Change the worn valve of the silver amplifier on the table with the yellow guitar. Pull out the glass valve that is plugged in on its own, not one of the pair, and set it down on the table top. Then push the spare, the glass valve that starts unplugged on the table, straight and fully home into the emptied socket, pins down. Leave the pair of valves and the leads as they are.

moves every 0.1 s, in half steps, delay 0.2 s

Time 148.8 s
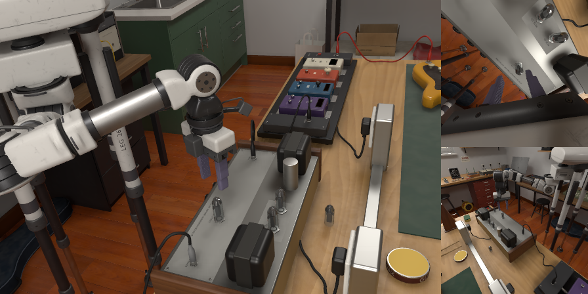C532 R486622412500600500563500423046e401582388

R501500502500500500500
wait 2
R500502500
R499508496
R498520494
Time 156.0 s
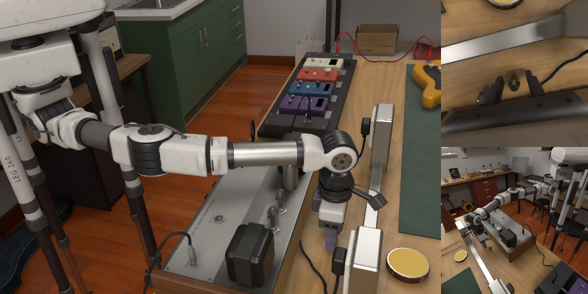C532 R546662406500600500463500407046e457601420

R503434524
R505448549
R507472569
R507490573
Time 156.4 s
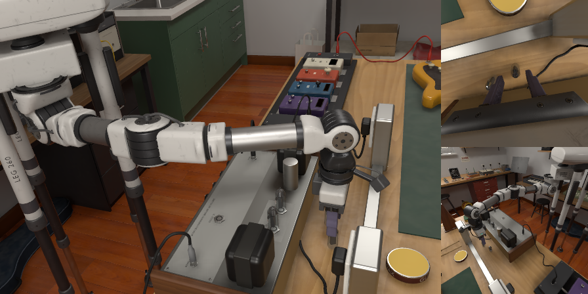C532 R546650409500600500463500407046e457595421

R506500559
R503502537
R501502516
hold
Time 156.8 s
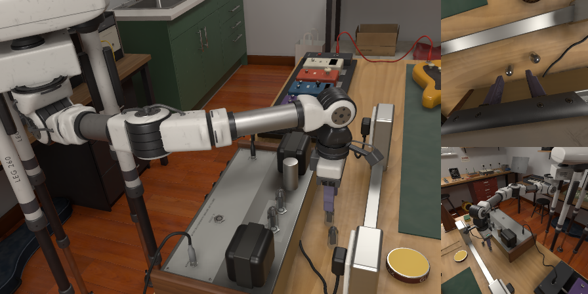C532 R548647422500600500462500407046e458594423

hold
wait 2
R503514501
R503530503
R501552504
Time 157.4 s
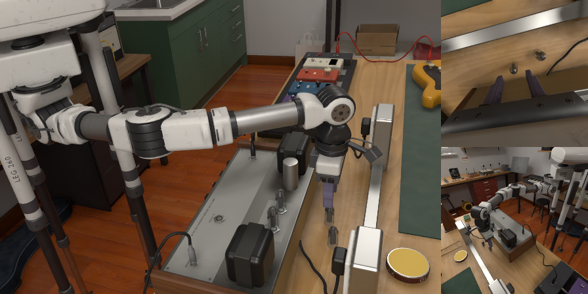C532 R548648423500600500462500407046e458594423

R501562502
R500556500
R500538500
R500518500
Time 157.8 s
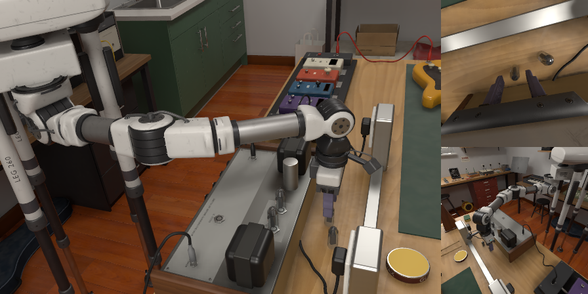C532 R548657424500600500463500407046e459598422

hold
hold
R500500500500500500460
R500500500500500500460
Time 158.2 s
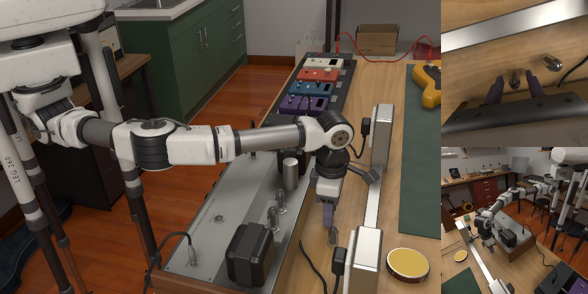C532 R548662424500600500463500407046e459601422

R500500500500500500460
R500500500500500500460
R500500500500500500471
hold
hold
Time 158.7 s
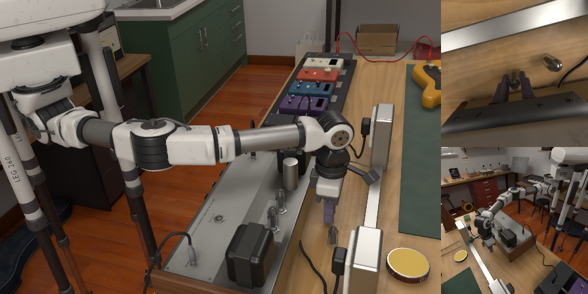C532 R548662424500600500463500407020e459601422

hold
R500486500
R500468500
R500440500
R500418500
R497402499
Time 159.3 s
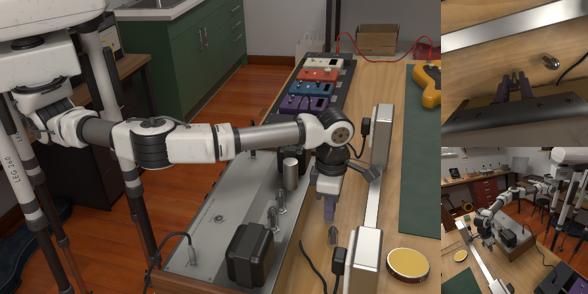C532 R548658424500600500463500407020e458598422

R493396498
R486392496
R477394493
R463400489
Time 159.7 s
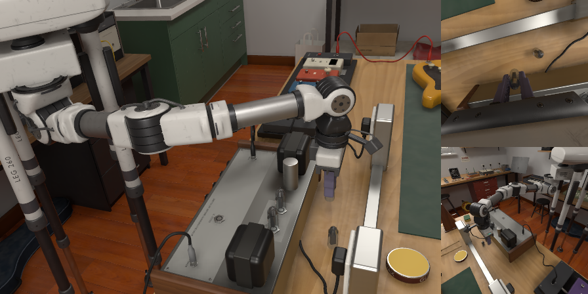C532 R547637423500600500462500407020e458587424

R447412485
R425436482
R409462477
R397482474
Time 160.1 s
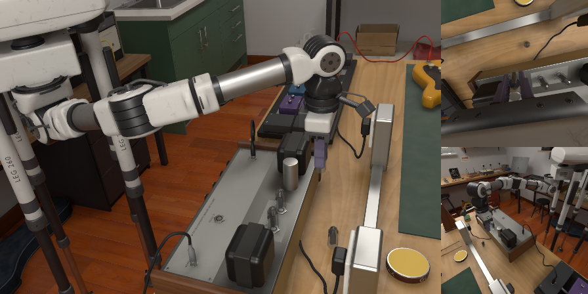C532 R538618421500600500463500407020e448577416

R393494475
R393500475
R393502475
R393504473e400502450
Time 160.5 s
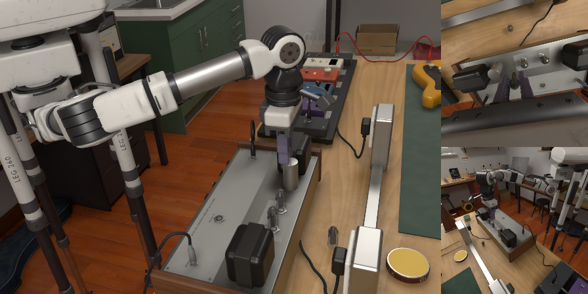C532 R517614417500600499463500407020e428573401

R395510474e400508456
R404530476e404516461
R416552480e414526467
R443574487
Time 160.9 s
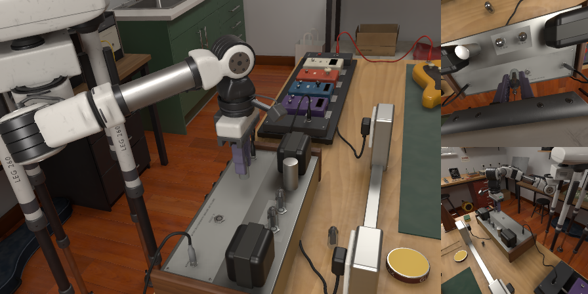C532 R496616412500600500463500407020e407574392

R470582493500500500500
R489568497
R496544499
R500520500
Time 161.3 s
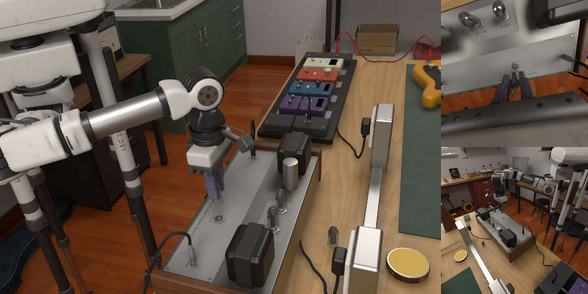C532 R485631409500600500463500407020e399581388

hold
hold
hold
hold
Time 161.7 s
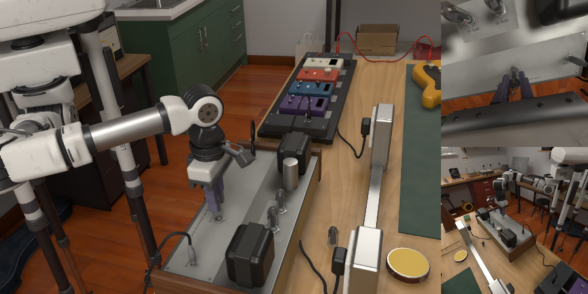C532 R485634409500600500462500407020e399582387

R500508500
R503518501
R503522501
R503518501
R500516500
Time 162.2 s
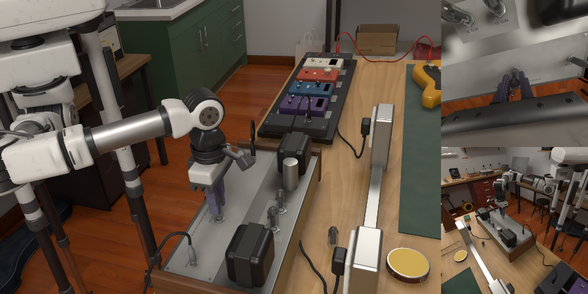C532 R485637409500600500462500407020e399584387

R500522500
R500528500
R500534500
hold
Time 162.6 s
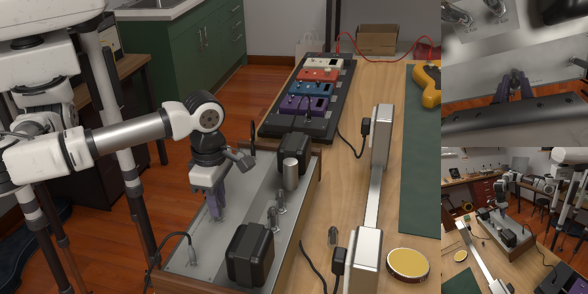C532 R485638409500600499462499407020e399584387

hold
R501524502
R500516500
R500506500
R500498500
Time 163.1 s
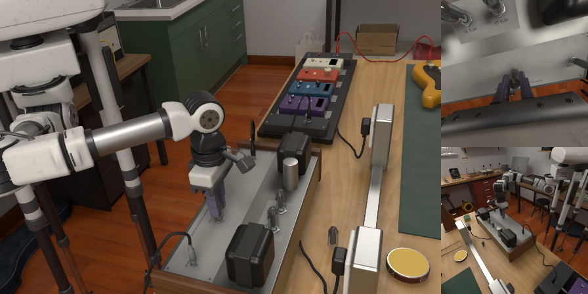C532 R485638409500600499462499407020e399584387

hold
hold
R501496502502500499530
hold
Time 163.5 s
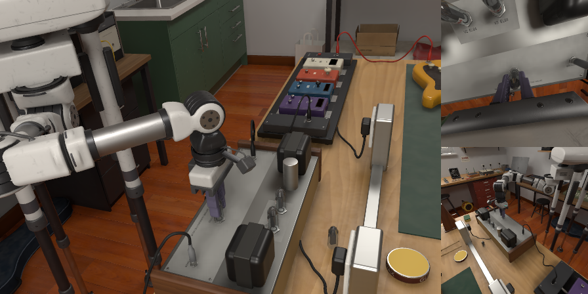C532 R485638409500600499462499407020e399584387

hold
R500498500
hold
hold
R500498500
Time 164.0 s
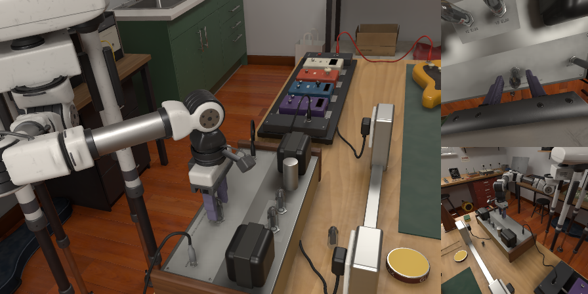C532 R485637409500600500462500407050e399584387

R500488500
R500472500
R500444500
R499420498
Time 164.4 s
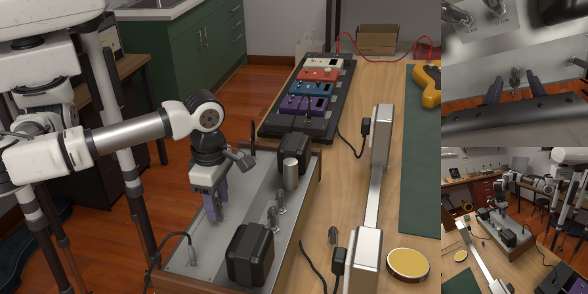C532 R485636409500600500462500407050e399583387

R500408500
R500412500
R500432500
R500456500
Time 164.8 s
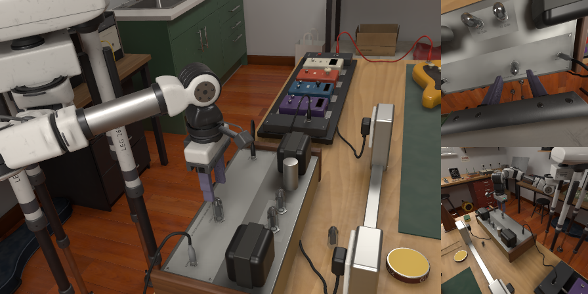C532 R485619409500600500462500407050e399574390

R500480500
hold
hold
hold
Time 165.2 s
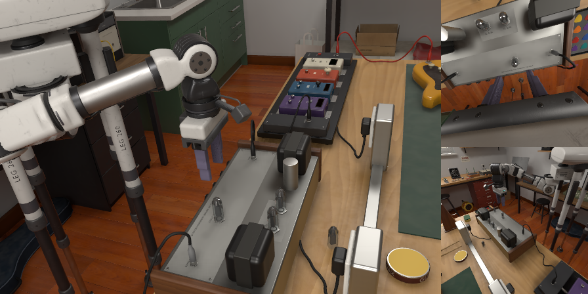C532 R485611409500600500462501407050e399571391

hold
hold
hold
hold
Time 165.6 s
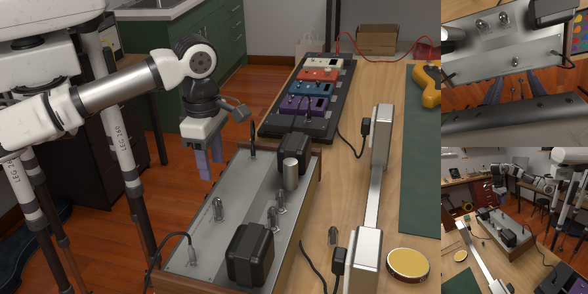C532 R485611409500600500462500407050e399571391

hold
hold
hold
hold
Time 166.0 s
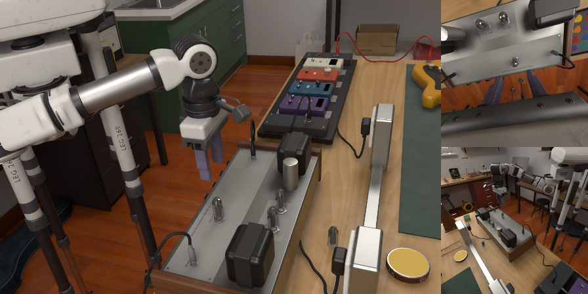C532 R485611409500600500462500407050e399572391

done
